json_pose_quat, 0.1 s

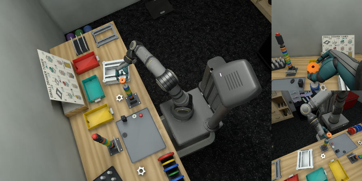R 326 -274 1122, 27 65 -71, 92 -39 0, 22, tips 13 15 105, 13 61 105, 6 38 53. Base. Camera 290 330 2268, -1 -40 -92, -91 38 -16
{"arm": {"position": [0.326, -0.274, 1.122], "rotation": [0.213, -0.770, -0.509, -0.319], "gripper": 0.022, "thumb": [0.013, 0.015, 0.105], "index": [0.013, 0.061, 0.105], "middle": [0.006, 0.038, 0.053]}, "base": [0.000, 0.000, 0.000]}

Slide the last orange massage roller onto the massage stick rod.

{"arm": {"position": [0.325, -0.275, 1.107], "rotation": [0.212, -0.773, -0.505, -0.321], "gripper": 0.007, "thumb": [0.013, 0.021, 0.104], "index": [0.014, 0.055, 0.105], "middle": [0.006, 0.037, 0.055]}}
